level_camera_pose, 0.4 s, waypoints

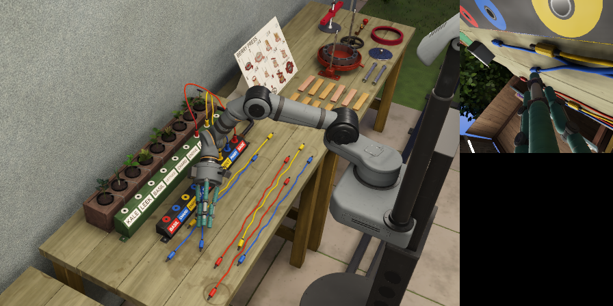R -41 1370 1220, -5 50 -87, 3 87 50, 25. Base. Camera 1417, 2 66 76, 100 -3 0
R490842555495550413503587550025 B500500500

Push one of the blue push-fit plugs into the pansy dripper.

R489845549495549413502587549025
